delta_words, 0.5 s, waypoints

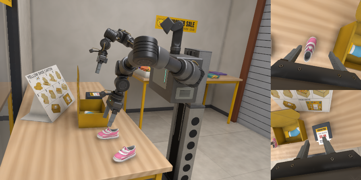R -249 302 1491, -20 95 -24, -29 17 94, 44. L -105 456 1010, -29 95 -8, -36 -3 93, 92. Base. Camera 550, 3 27 96, 100 -9 0

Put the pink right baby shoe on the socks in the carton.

R away 1 L right 8 down 2 near 16 tipnear 2 cw 7 tipleft 1 B500500500
